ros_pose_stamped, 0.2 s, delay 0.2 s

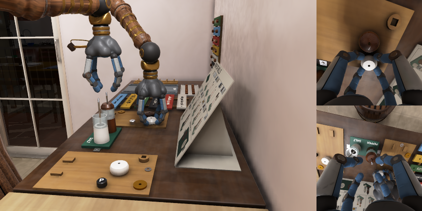R 569 37 198, 1 0 -100, 56 83 1, 60, tips 0 -39 179, 39 0 179, 0 40 179, -40 0 178. L 718 151 27, 0 0 -100, 50 87 0, 44, tips 0 31 179, 32 0 179, 0 -33 179, -32 0 179. Base. Camera 863 -802 390, -11 95 -30, 99 11 -1
right_pose: {position: {x: 0.5694, y: 0.0367, z: 0.1983}, orientation: {x: 0.294, y: 0.956, z: 0.002, w: 0.006}}
right_gripper: {position: 0.0598}
right_thumb: {thumb_x: 0.0000, thumb_y: -0.0393, thumb_z: 0.1786}
right_index: {index_x: 0.0393, index_y: 0.0000, index_z: 0.1789}
right_middle: {middle_x: 0.0002, middle_y: 0.0400, middle_z: 0.1788}
right_ring: {ring_x: -0.0399, ring_y: -0.0002, ring_z: 0.1784}
left_pose: {position: {x: 0.7177, y: 0.1508, z: 0.0274}, orientation: {x: -0.257, y: -0.966, z: 0.001, w: 0.001}}
left_gripper: {position: 0.0444}
left_thumb: {thumb_x: 0.0000, thumb_y: 0.0312, thumb_z: 0.1787}
left_index: {index_x: 0.0321, index_y: -0.0003, index_z: 0.1786}
left_middle: {middle_x: -0.0004, middle_y: -0.0327, middle_z: 0.1791}
left_ring: {ring_x: -0.0320, ring_y: 0.0003, ring_z: 0.1787}
base: {forward: 0.0000, left: 0.0000, turn_left: 0.000}

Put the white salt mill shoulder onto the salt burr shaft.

right_pose: {position: {x: 0.6143, y: -0.0422, z: 0.1980}, orientation: {x: 0.258, y: 0.966, z: -0.001, w: 0.001}}
right_gripper: {position: 0.0606}
right_thumb: {thumb_x: 0.0000, thumb_y: -0.0393, thumb_z: 0.1787}
right_index: {index_x: 0.0402, index_y: 0.0000, index_z: 0.1782}
right_middle: {middle_x: 0.0002, middle_y: 0.0406, middle_z: 0.1787}
right_ring: {ring_x: -0.0401, ring_y: -0.0002, ring_z: 0.1784}
left_pose: {position: {x: 0.7084, y: 0.1379, z: 0.0741}, orientation: {x: -0.257, y: -0.966, z: 0.000, w: 0.001}}
left_gripper: {position: 0.0296}
left_thumb: {thumb_x: 0.0000, thumb_y: 0.0203, thumb_z: 0.1735}
left_index: {index_x: 0.0170, index_y: -0.0001, index_z: 0.1716}
left_middle: {middle_x: 0.0005, middle_y: -0.0166, middle_z: 0.1717}
left_ring: {ring_x: -0.0169, ring_y: 0.0002, ring_z: 0.1717}
